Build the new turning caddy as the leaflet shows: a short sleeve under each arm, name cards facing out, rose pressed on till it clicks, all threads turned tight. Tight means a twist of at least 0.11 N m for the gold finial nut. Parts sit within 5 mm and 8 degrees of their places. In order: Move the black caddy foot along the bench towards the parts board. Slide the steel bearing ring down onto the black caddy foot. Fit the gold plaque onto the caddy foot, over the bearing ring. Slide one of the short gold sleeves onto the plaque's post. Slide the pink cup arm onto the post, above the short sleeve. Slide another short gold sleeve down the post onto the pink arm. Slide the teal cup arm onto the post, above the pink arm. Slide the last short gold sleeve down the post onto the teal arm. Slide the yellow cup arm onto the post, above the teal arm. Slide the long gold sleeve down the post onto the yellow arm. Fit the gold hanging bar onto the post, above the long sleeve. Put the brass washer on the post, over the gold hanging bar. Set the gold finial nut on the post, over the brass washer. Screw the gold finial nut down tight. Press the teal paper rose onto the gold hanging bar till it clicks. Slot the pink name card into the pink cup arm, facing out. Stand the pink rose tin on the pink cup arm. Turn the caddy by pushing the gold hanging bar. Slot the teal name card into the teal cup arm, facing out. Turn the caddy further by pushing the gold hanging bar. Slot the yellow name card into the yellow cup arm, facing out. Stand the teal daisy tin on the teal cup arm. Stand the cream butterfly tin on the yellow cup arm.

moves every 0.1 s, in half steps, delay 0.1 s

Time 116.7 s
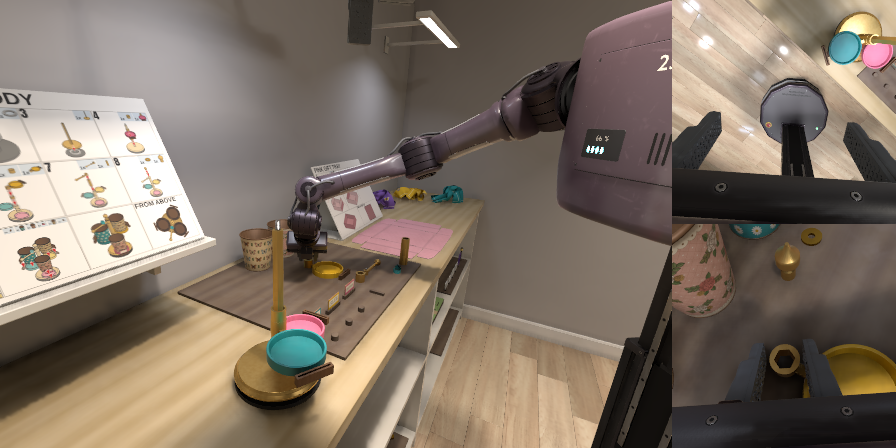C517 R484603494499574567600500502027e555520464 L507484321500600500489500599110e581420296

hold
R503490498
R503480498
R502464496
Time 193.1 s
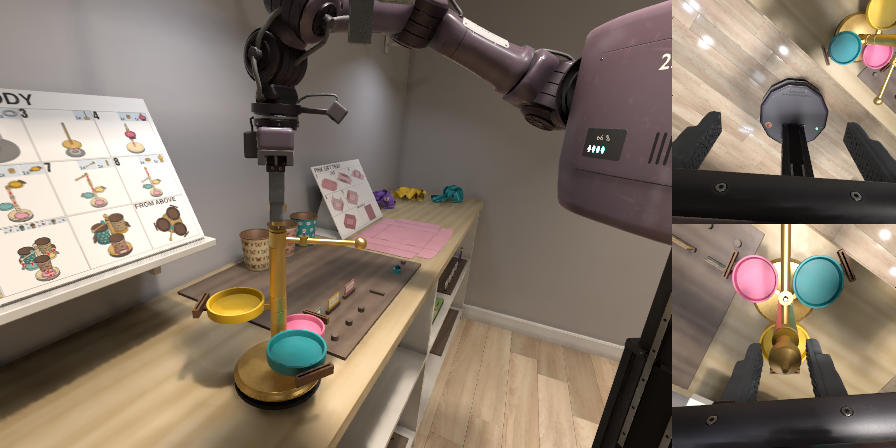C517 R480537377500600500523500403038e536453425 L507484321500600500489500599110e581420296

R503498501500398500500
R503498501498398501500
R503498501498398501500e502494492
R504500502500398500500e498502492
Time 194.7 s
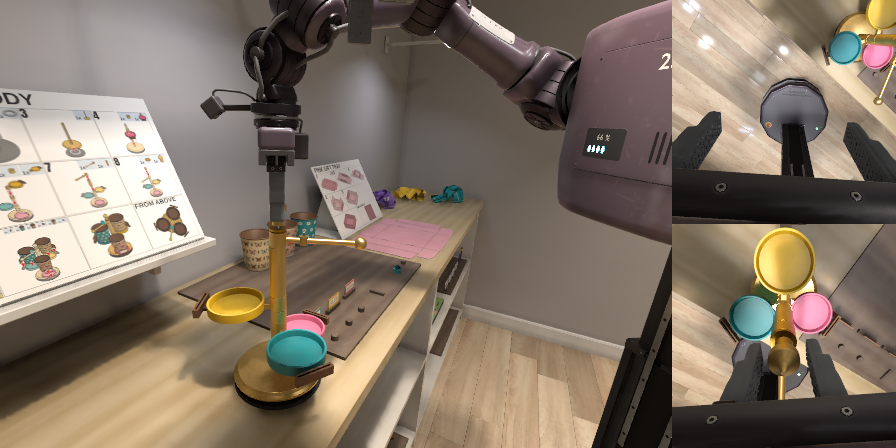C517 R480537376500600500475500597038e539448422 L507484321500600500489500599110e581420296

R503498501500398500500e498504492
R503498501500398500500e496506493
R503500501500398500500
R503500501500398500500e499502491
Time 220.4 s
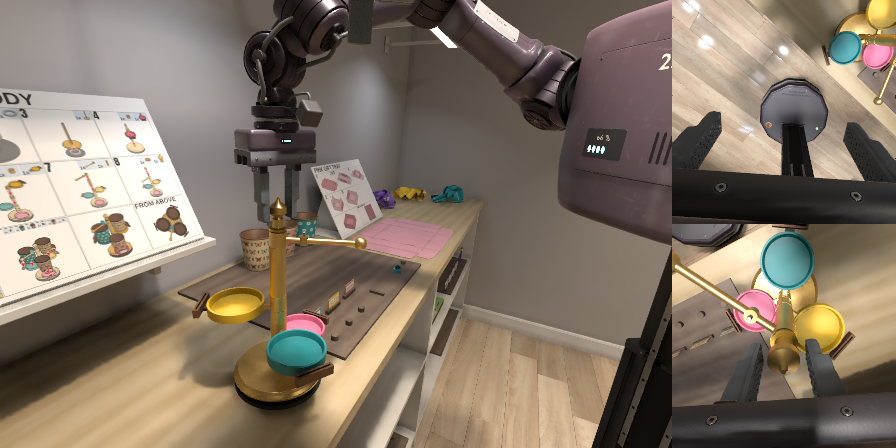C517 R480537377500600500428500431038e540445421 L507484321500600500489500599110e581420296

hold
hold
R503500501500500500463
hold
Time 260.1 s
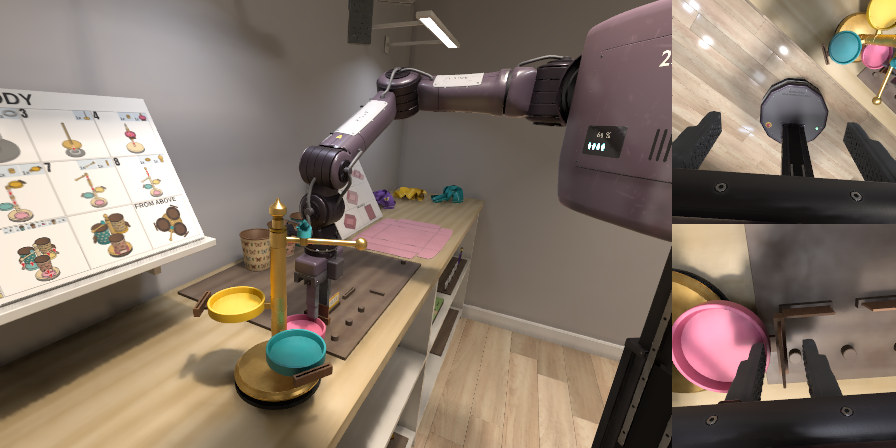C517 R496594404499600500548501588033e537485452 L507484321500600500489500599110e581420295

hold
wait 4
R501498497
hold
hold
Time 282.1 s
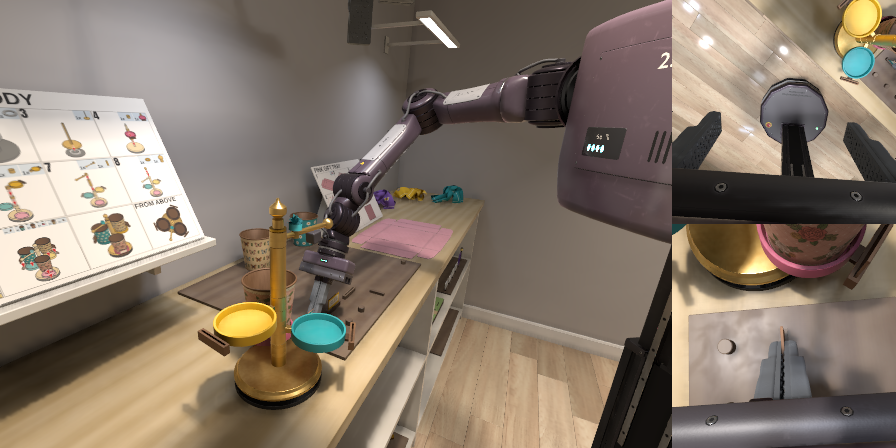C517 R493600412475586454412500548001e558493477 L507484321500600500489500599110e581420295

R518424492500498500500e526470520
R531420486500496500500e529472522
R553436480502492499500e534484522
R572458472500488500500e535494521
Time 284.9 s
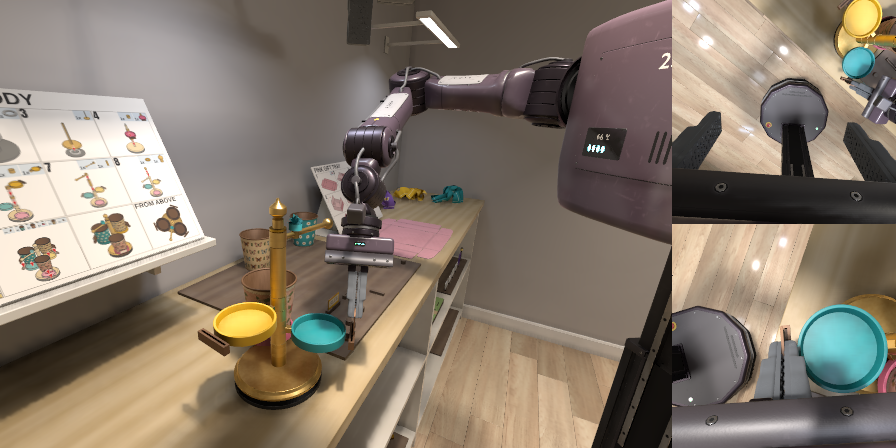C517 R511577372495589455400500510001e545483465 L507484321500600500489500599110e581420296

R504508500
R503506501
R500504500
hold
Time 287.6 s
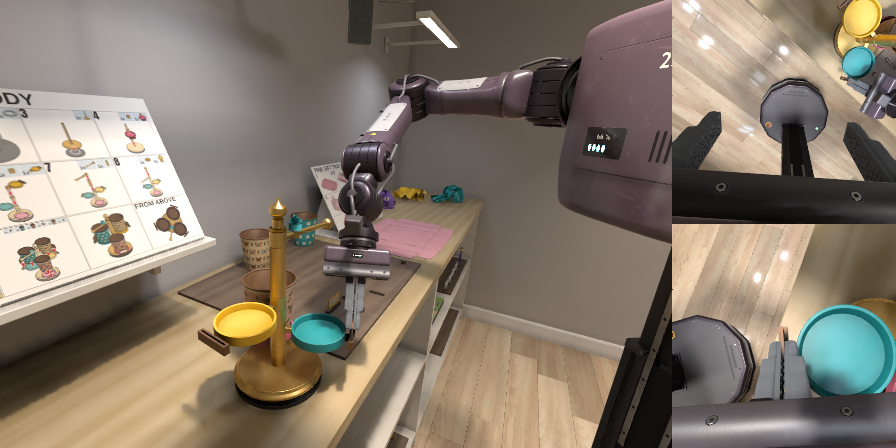C517 R511582372495586449400500509001e546486466 L507484321500600500489500599110e581420295

hold
hold
hold
hold
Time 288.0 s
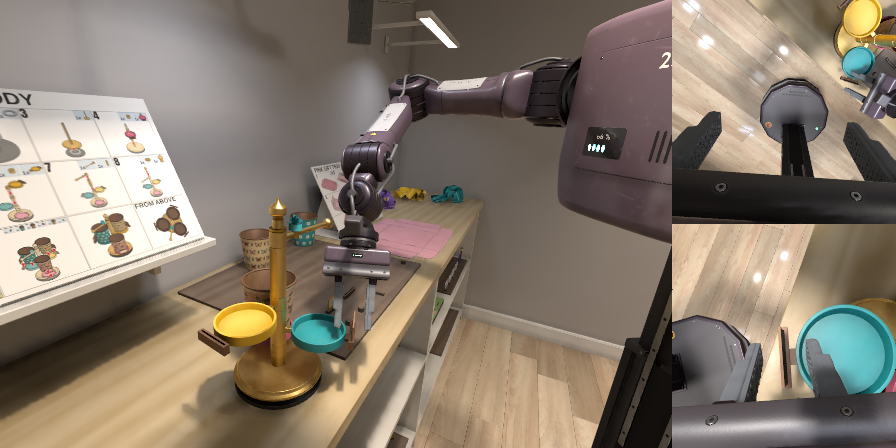C517 R511582372495586449400500509038e546486466 L507484321500600500489500599110e581420295

hold
R503488498
R503476498
R503456501
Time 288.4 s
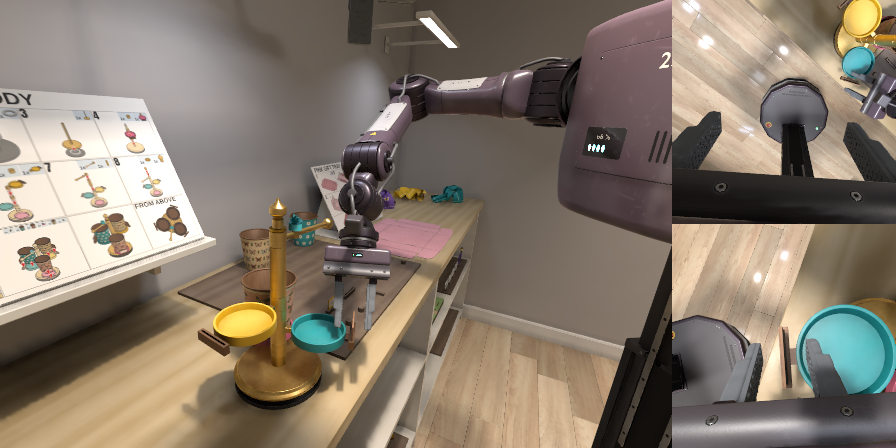C517 R511581372495586449400500509038e546486466 L507484321500600500489500599110e581420295

R509438507503500501500
R520430523511500498500
R535428540517498497500
R540426553522498499500e525448515
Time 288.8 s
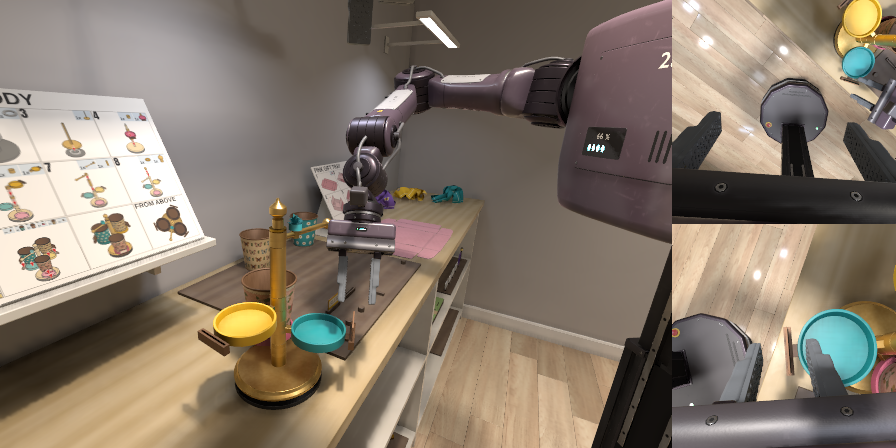C517 R512571373495587450400500510038e549480470 L507484321500600500489500599110e581420295

R534426559527498498500e520448507
R513424555530498496500
R488422547532498495500
R461424537530498496500
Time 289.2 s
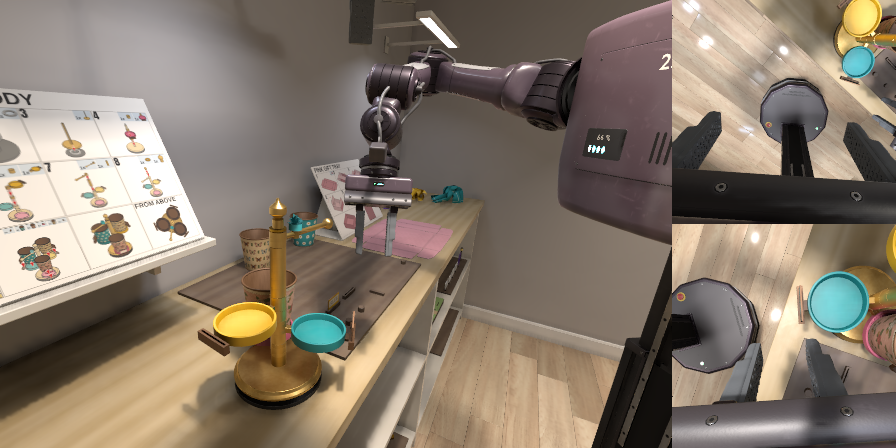C517 R519552387497595469400499508038e555470473 L507483321500600500489500599110e581420296

R442430527528498497500e472428436
R431440520526498496500e471422422
R429450514522498499500e475430417
R439470510516498500500e478452427
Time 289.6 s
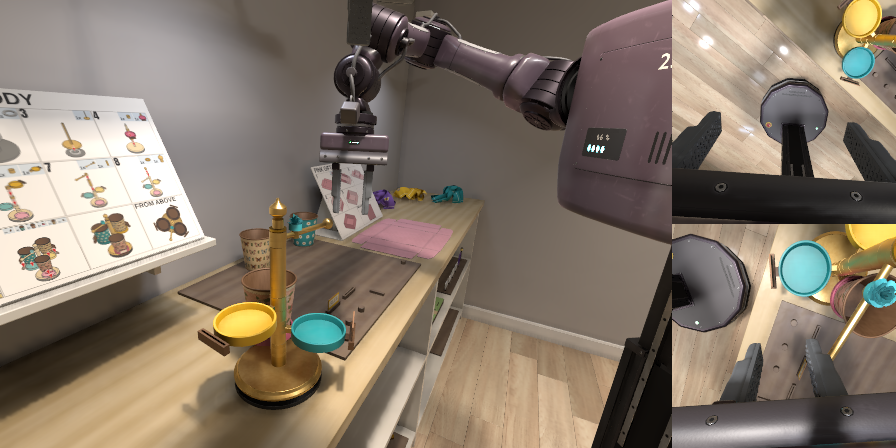C517 R507537394500599489400500507038e550455461 L507484321500600500489500599110e581420296

R452490509512500500500
R471518506509500499500
R486540504
R494540501
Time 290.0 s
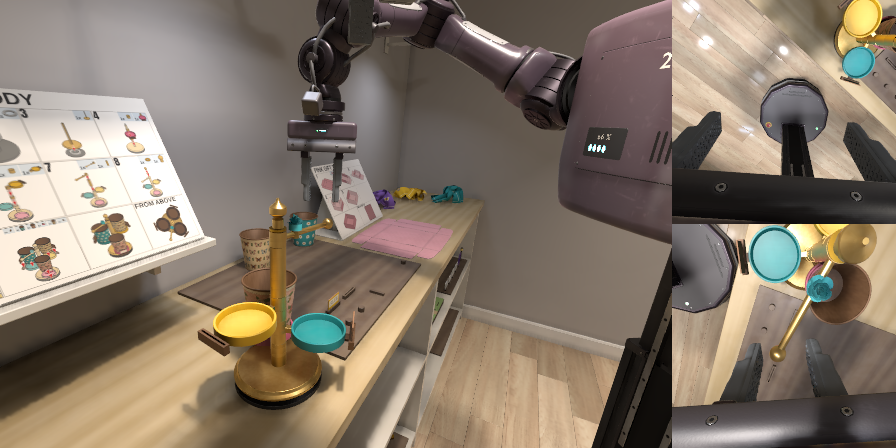C517 R495535396501600499400501506038e546449449 L507484321500600500489500599110e581420295

R501526502501500502500
R504512500
hold
hold
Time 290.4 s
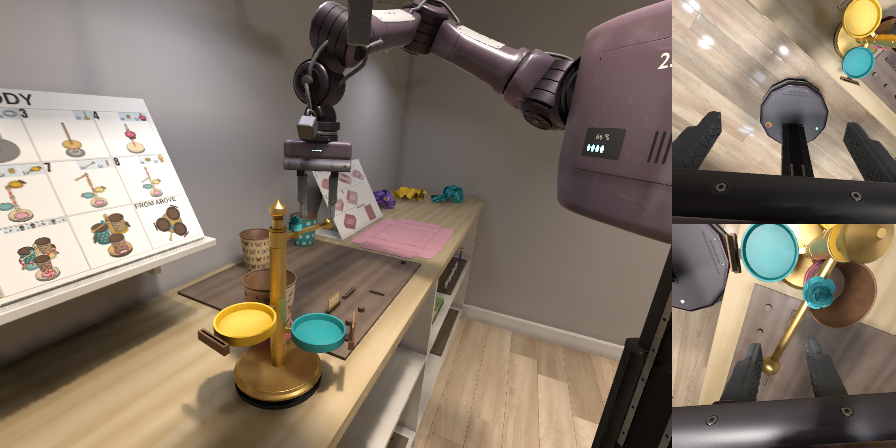C517 R494542396501600500400501506038e544452449 L507484321500600500489500599110e581420295

hold
R502510499
R502522499
R501528502
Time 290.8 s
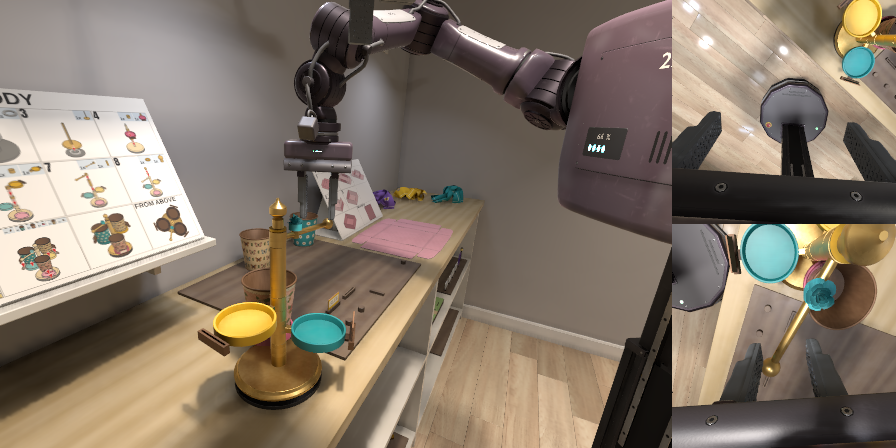C517 R494543396500600500400500506038e544452449 L507484321500600500489500599110e581420295

R496530505500498500500
R478518510500494500500
R463506517500490500500
R452500517501486502500
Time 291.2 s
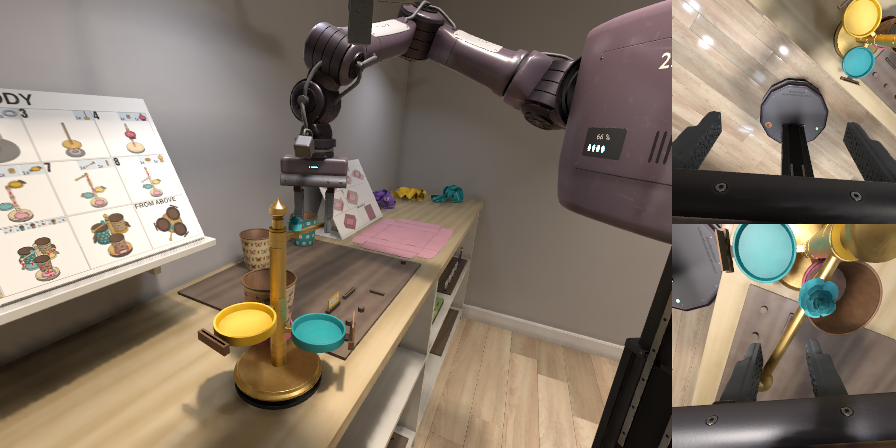C517 R492549397501600500400501504038e542455448 L507484321500600500489500599110e581420295

R444498512501486502500
R442498504500486500500
R444498496498486501500
R444498487499486503500
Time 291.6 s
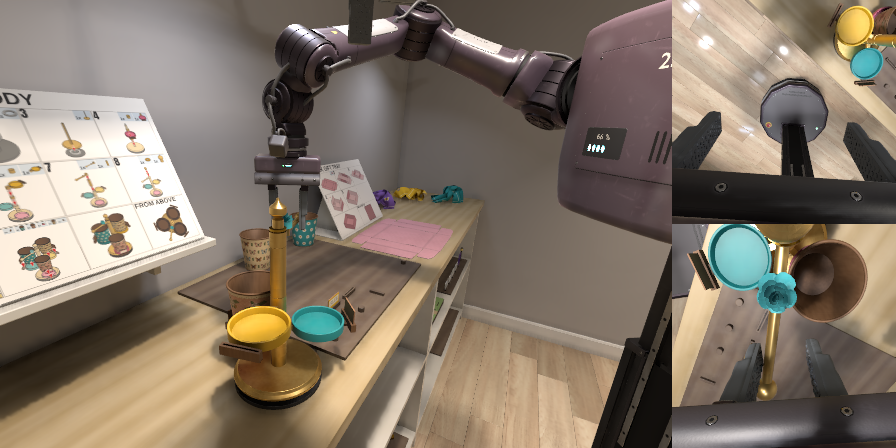C517 R479549400501600500400501493038e538456441 L507484321500600500489500599110e581420295

R447498480501486502500
R451498471500484500500
R456500465500486500500
R464498466501488502500
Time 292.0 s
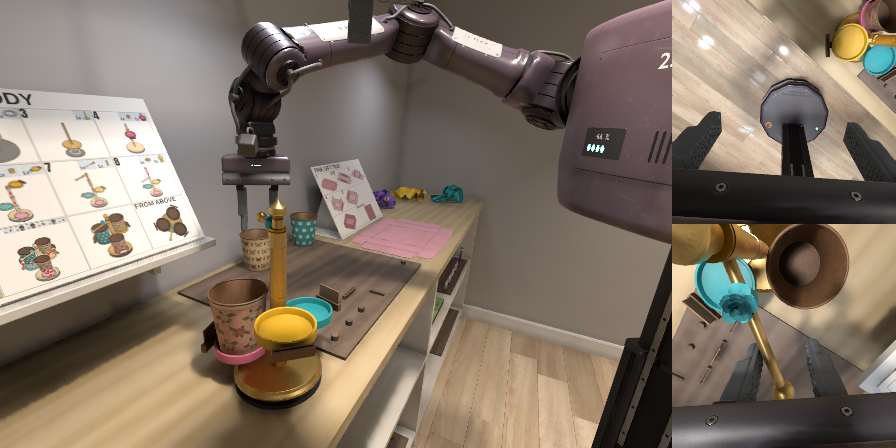C517 R468549397500600500401500483038e534459427 L507484321500600500489500599110e581420295

R477498472501490502500
R496498493
R513498511
R518496519
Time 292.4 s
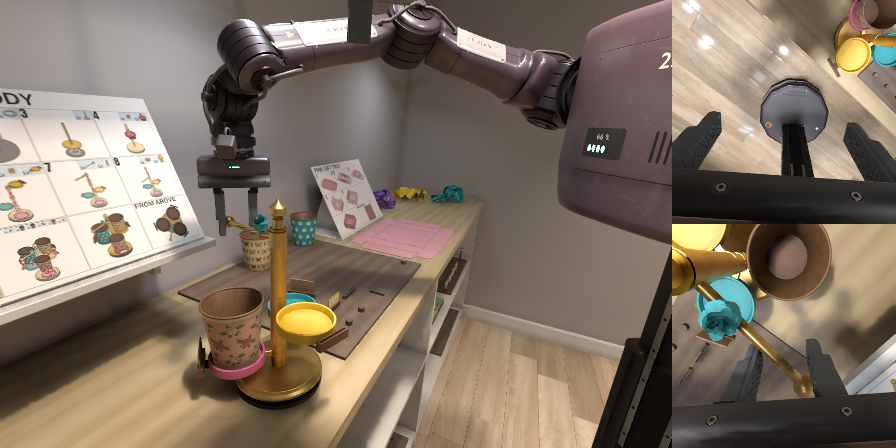C517 R461549391500600501403501475038e532463417 L507484320500600500489500599110e581420295

R517494518
R509480507
R499464494
R498462492
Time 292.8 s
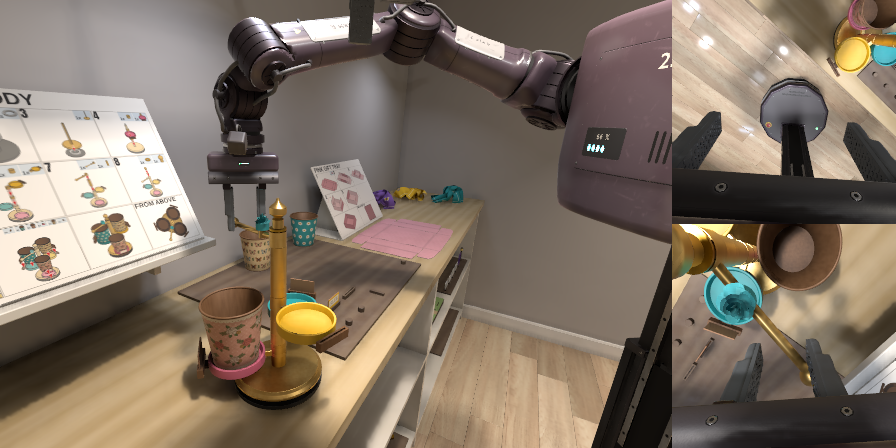C517 R463548394500600500403500475038e533460422 L507483321500600500489500599110e581420295

R502472496500500500500
R505484501
hold
hold
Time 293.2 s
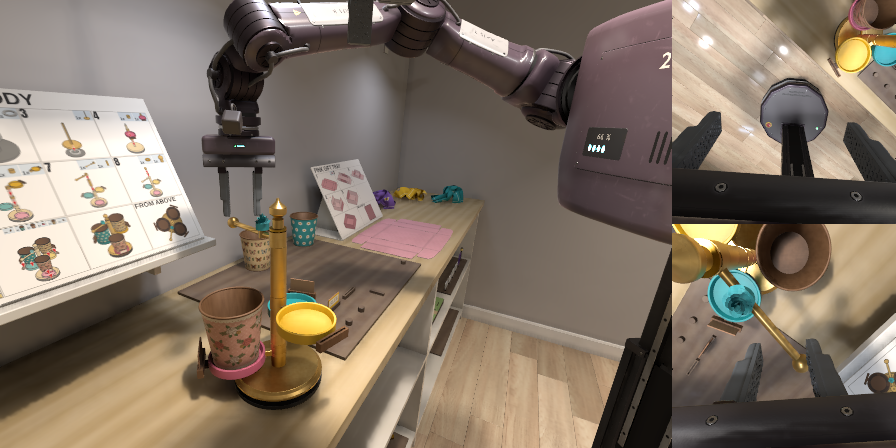C517 R462541393500600500403500475038e534457420 L507484320500600500489500599110e581420295

hold
hold
hold
hold
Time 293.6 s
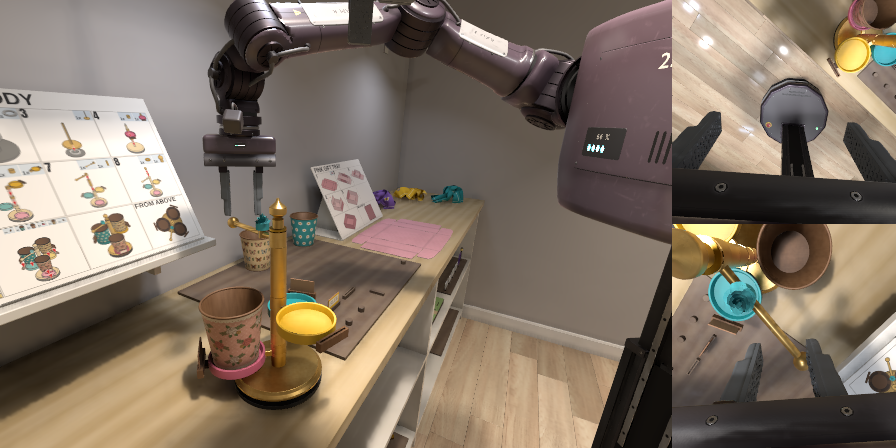C517 R462541393500600500403500475038e534457420 L507484321500600500489500599110e581420295

R506500499
hold
hold
hold
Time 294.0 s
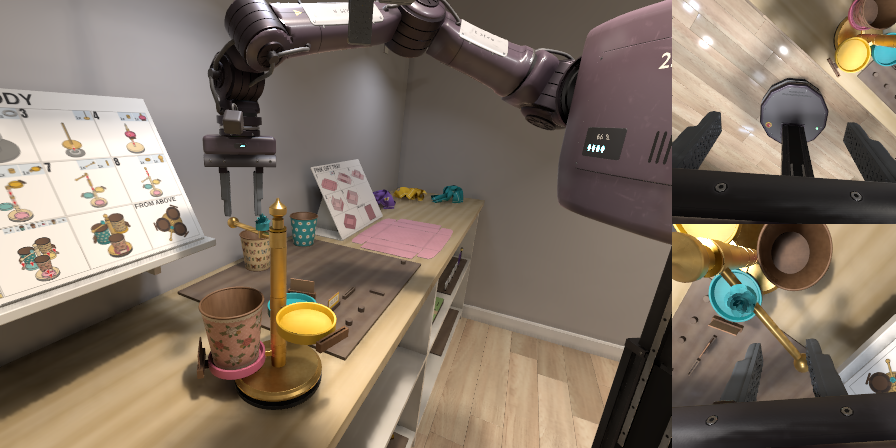C517 R462541393500600500403500475038e534457420 L507484321500600500489500599110e581420295

R505486501
R505472501
R505456501
R509450504498502501500
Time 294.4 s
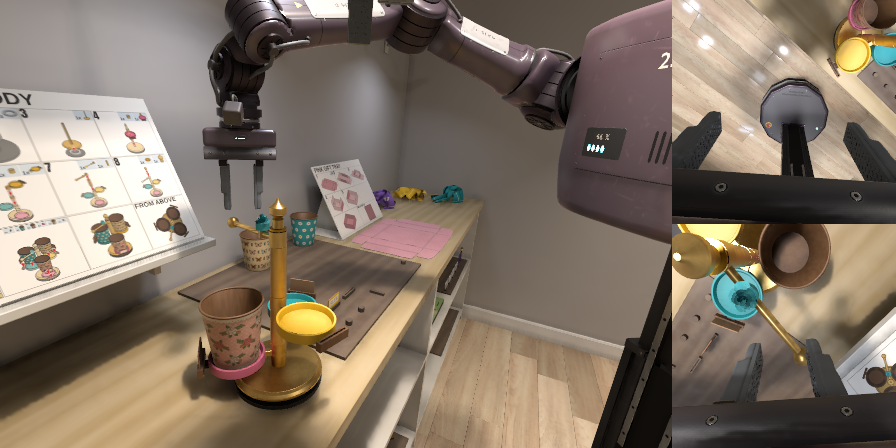C517 R463537393500600500403500475038e535456420 L507484321500600500489500599110e581420295

R518466510496506500500
R528494523496512500500
R538530533493518500500
R544556539488520500500
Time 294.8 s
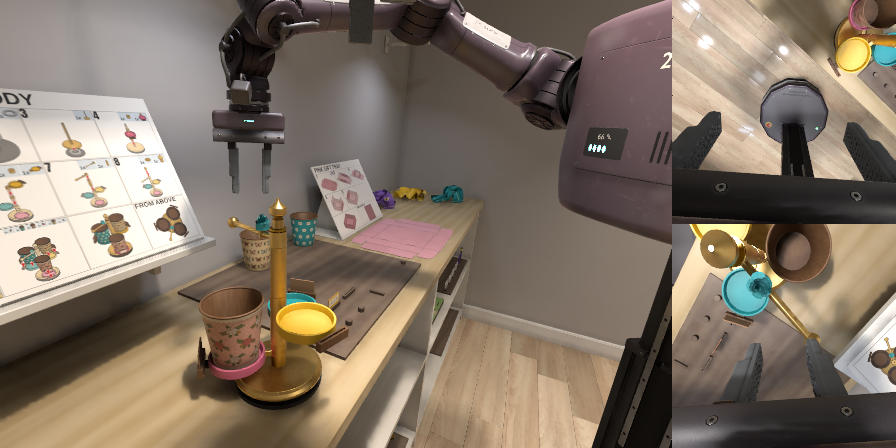C517 R465532396499600498402499480038e537451425 L507484320500600500489500599110e581420295

R549572543487522501500
R551578544488526503500
R554580545488526503500e525560599
R554578545488526503500
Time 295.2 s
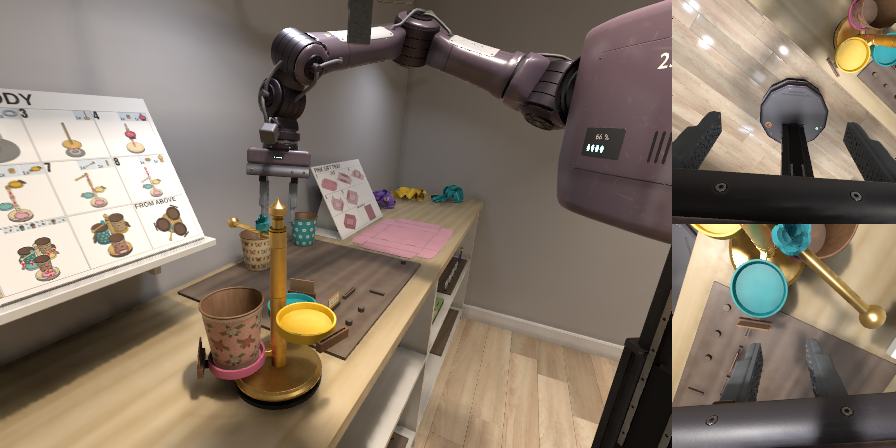C517 R475547405497599489400497498038e541458449 L507484321500600500489500599110e581420295

R554578545487526501500
R553578543487526501500
R551580544487526501500e545564564
R552580546488526503500
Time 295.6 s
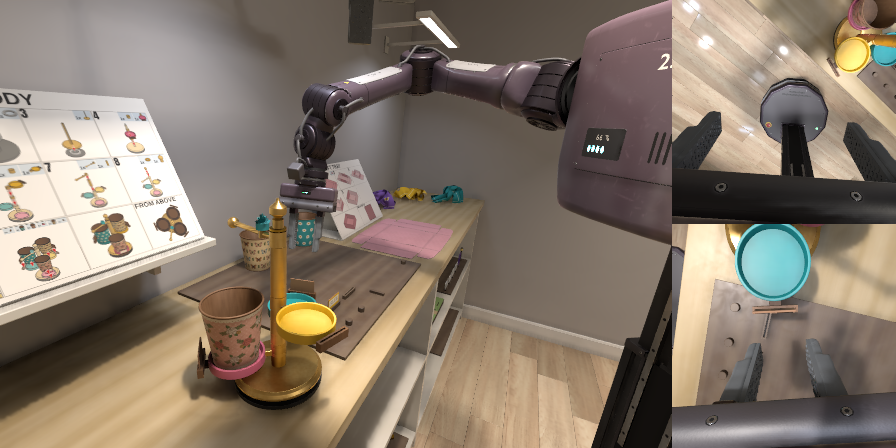C517 R488567416492597479402497521038e550471469 L507484321500600500489500599110e581420296

R553580548488526503500
R551576544488524503500
R546570538489522502500
R538558533489518502500e539532523
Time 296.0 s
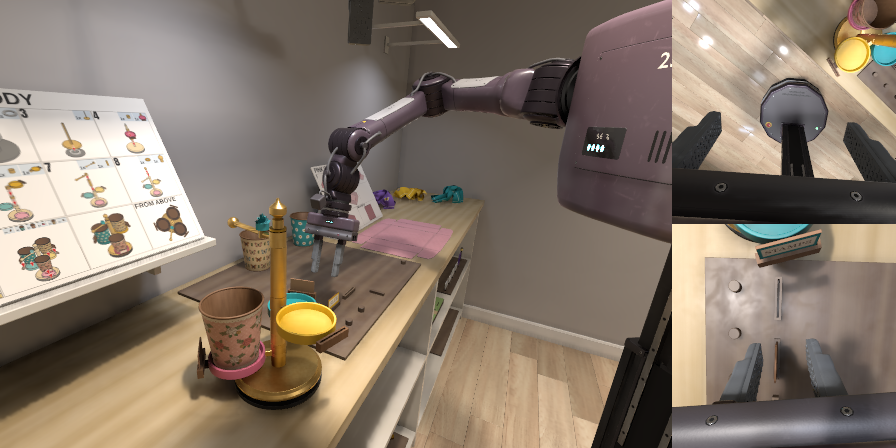C517 R499585427486595472408499540038e563482481 L507484321500600500489500599110e581420295

R528540523494512501500e531526514
R517522513497508502500e514512508
R509508504498504501500e505504501
hold
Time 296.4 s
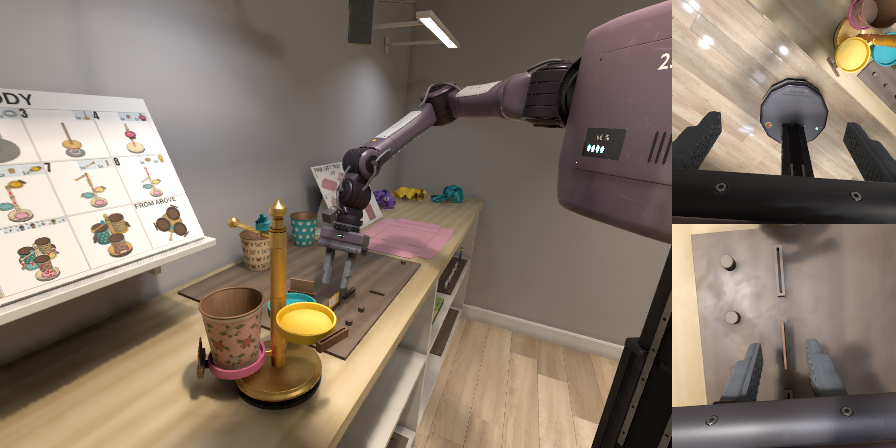C517 R504594432483593469412500548038e570487485 L507484321500600500489500599110e581420296

hold
hold
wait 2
R499498498
hold
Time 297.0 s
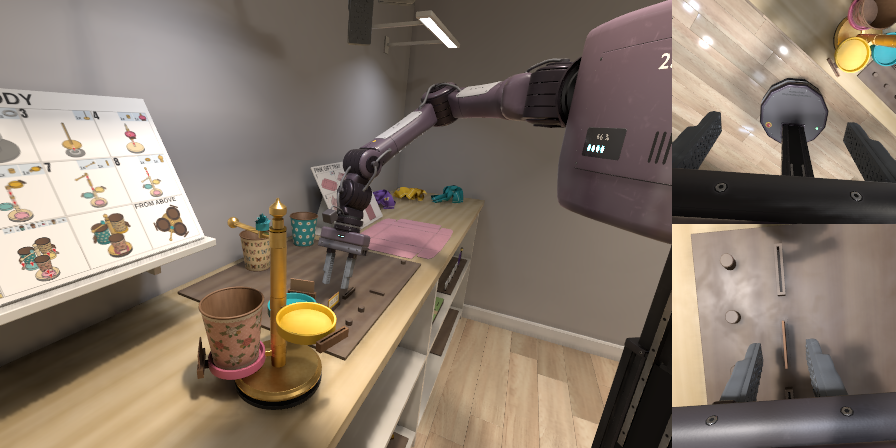C517 R504594432483593469412500548038e571488486 L507484321500600500489500599110e581420295

hold
hold
R502506496
R502518492500502500500
R502532492
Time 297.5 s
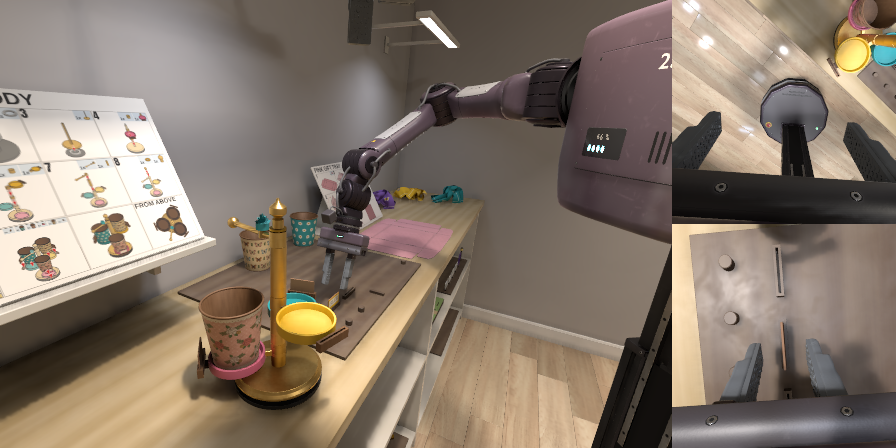C517 R503594432483593469412500548038e570488485 L507484321500600500489500599110e581420295

R500538493
R500534496
R501524497
R502512496
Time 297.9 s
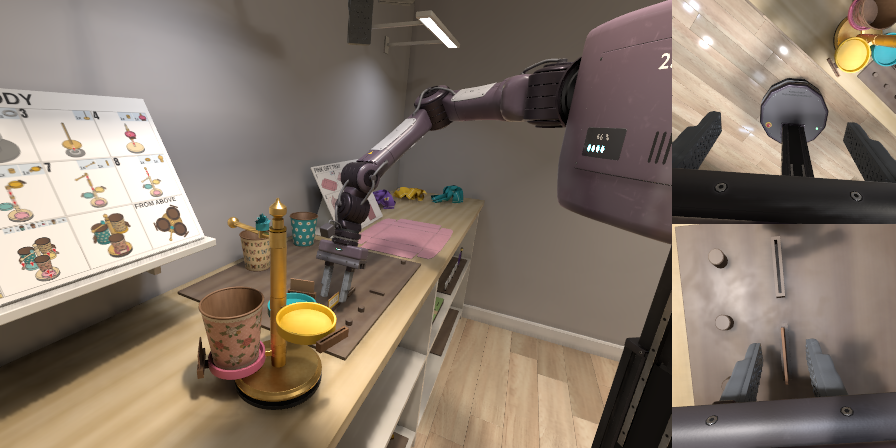C517 R503601430483593469413500548038e566490483 L507484321500600500489500599110e581420295

hold
hold
hold
R502496499500500500462
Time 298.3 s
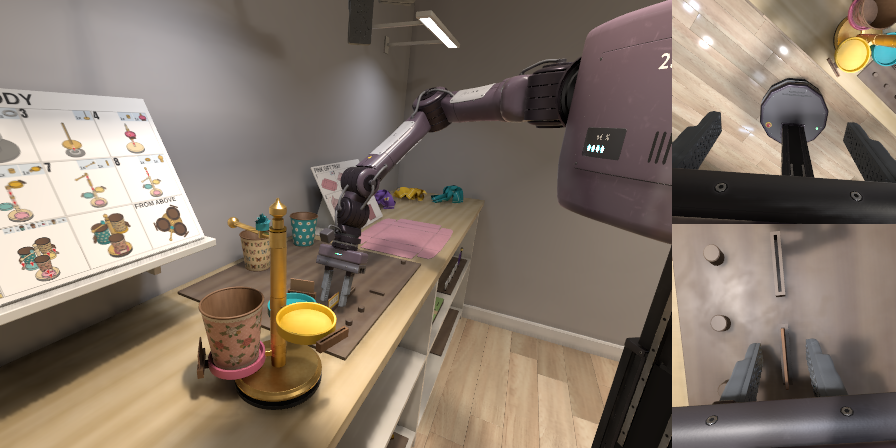C517 R503604430483593469413500548038e565491482 L507484321500600500489500599110e581420295

hold
R502498499
hold
hold
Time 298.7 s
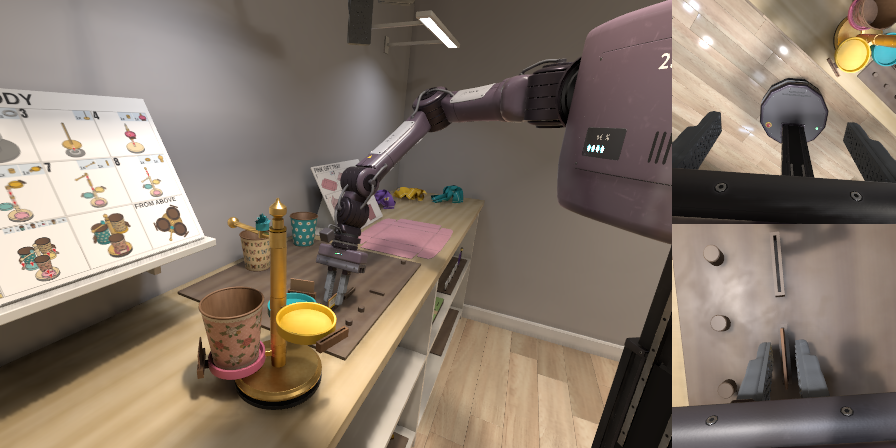C517 R503604430483593469413500548013e566491483 L507484321500600500489500599110e581420295

hold
hold
R502488499
R503476498
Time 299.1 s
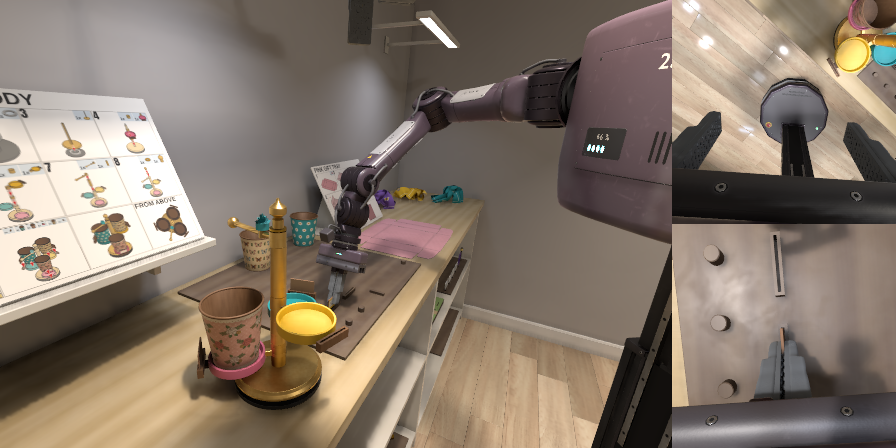C517 R503604430483593469413500548001e565491482 L507484321500600500489500599110e581420295

R502456496
R503440489
R503434470500504500500
R503436450500508500500
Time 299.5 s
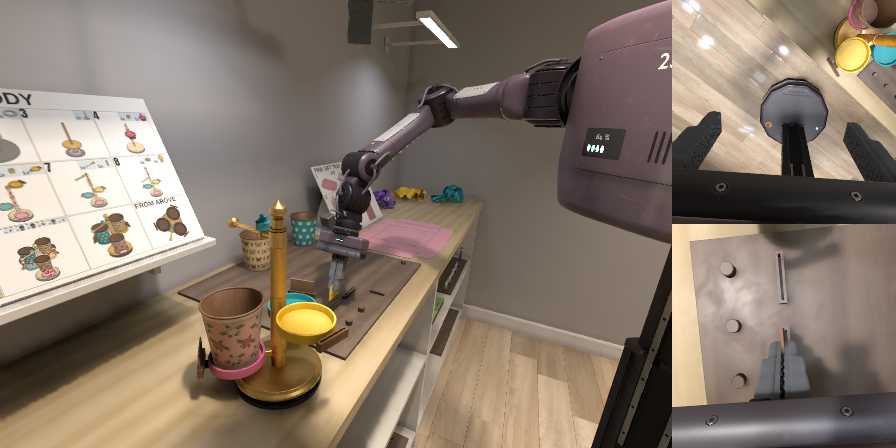C517 R503593429482593469413500549001e569489485 L507484321500600500489500599110e581420295

R503440431500510500500e481484491
R504444419500512500500e468482484
R504446416500514500500e462484474
R506446415500514500500
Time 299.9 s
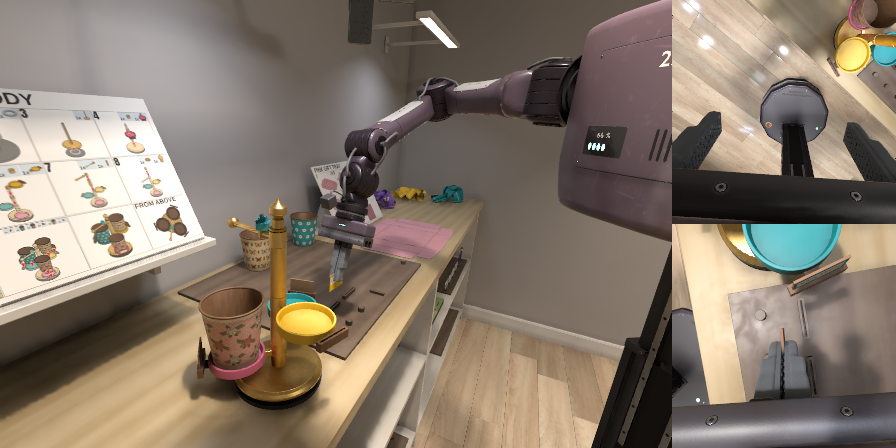C517 R504580413480593470417500556001e566485483 L507484321500600500489500599110e580420295

R506446415500512500500
R506448415500512500500
R504454412500510500500
R504462407499508498500
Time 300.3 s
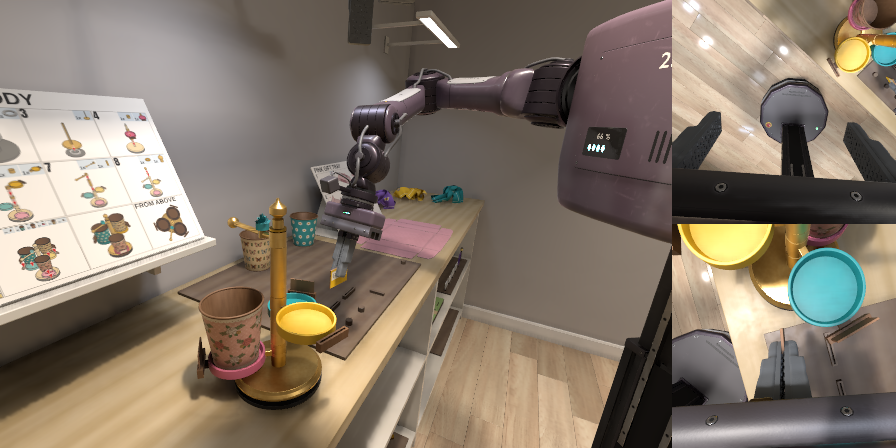C517 R504569394477593472423500564001e557482477 L507484321500600500489500599110e581420295

R504474405500508500500e435482429
R504484405500506500500
R504494416
R503502431500502500500
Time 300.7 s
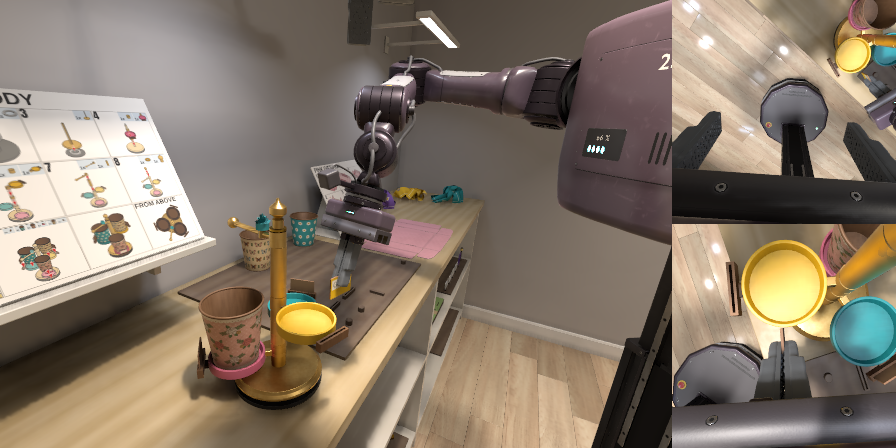C517 R505564376476593474426500568001e543478462 L507484321500600500489500599110e581420296

R502502452
R503500473
R503500489
hold
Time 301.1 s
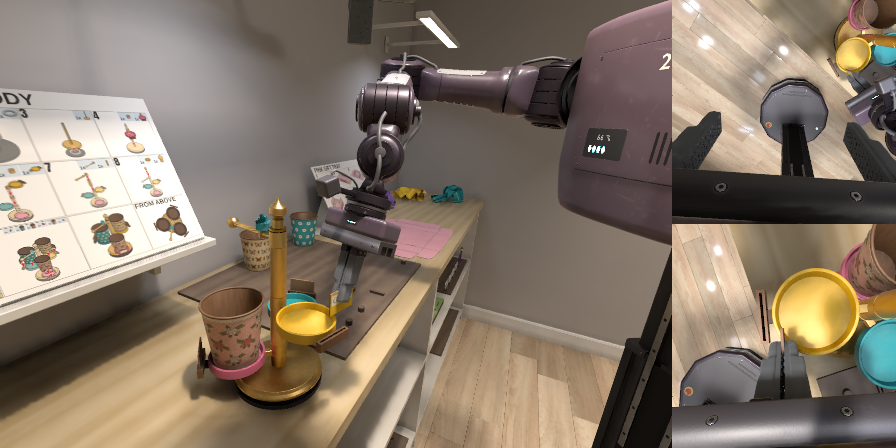C517 R505565364476593474427500568001e537479452 L507484321500600500489500599110e581420296

hold
hold
hold
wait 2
R503500501
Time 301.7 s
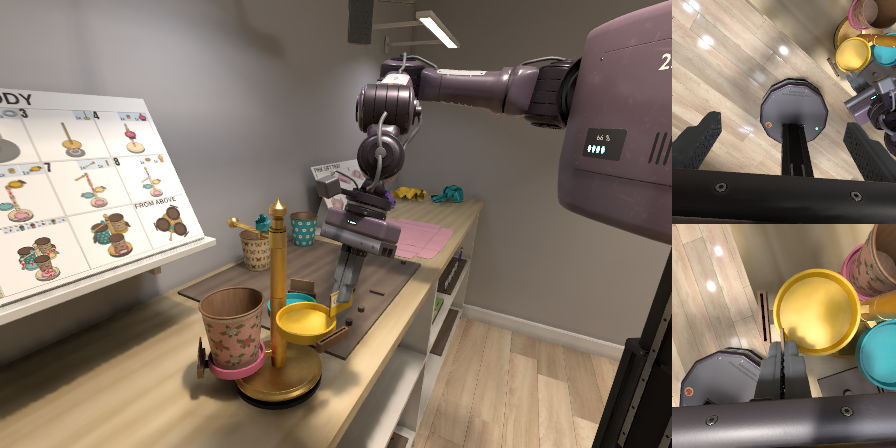C517 R505565364476593474427500568001e537479452 L507484321500600500489500599110e581420296

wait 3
R500498493498500501500
R499500482498500504500
R496500470498500504500
R494500462496500505500
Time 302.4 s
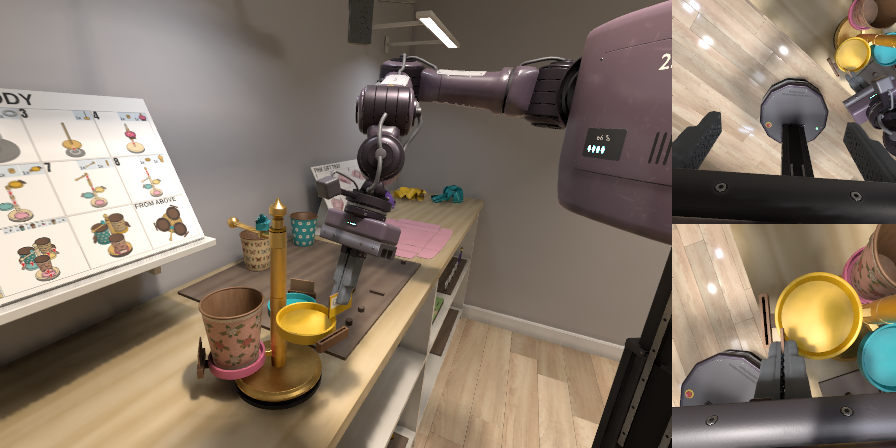C517 R504565363475593473427500568001e537479451 L507484321500600500489500599110e581420296

R493500460494500506500
R493502465496500505500
R498508480498500504500
R502510492
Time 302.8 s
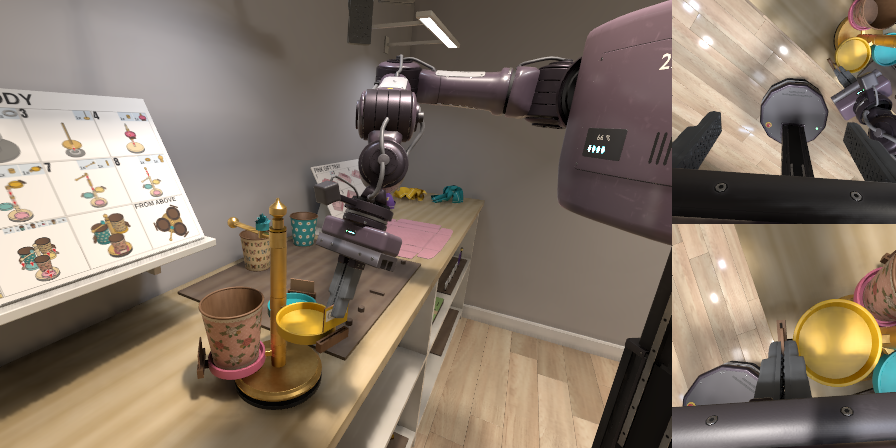C517 R502566355472591470427500568001e534481446 L507484321500600500489500599110e581420296

R502508499
R501506502
R501504502
R501502502
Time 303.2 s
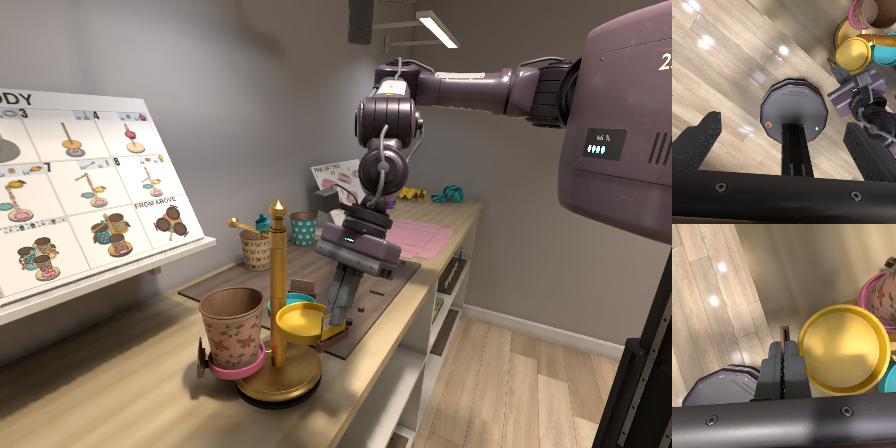C517 R502568354471591469427500568001e534482445 L507484321500600500489500599110e581420296

R499502503
R498502504
hold
R501500502
